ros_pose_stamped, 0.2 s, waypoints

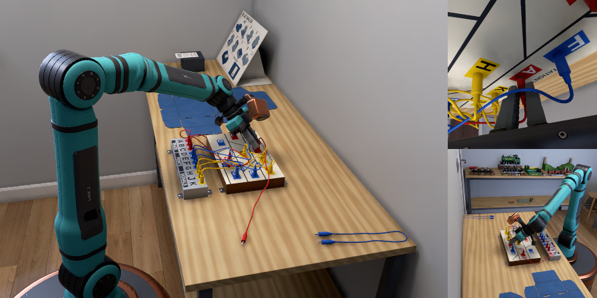R 679 129 869, 44 -48 -76, 74 67 0, 11. Camera 20 -981 1604, 37 78 -51, 90 -43 1
pose: {position: {x: 0.6790, y: 0.1288, z: 0.8687}, orientation: {x: 0.382, y: 0.856, z: -0.141, w: 0.317}}
gripper: {position: 0.0107}

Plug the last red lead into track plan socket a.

pose: {position: {x: 0.6797, y: 0.1284, z: 0.8517}, orientation: {x: 0.383, y: 0.858, z: -0.141, w: 0.313}}
gripper: {position: 0.0000}
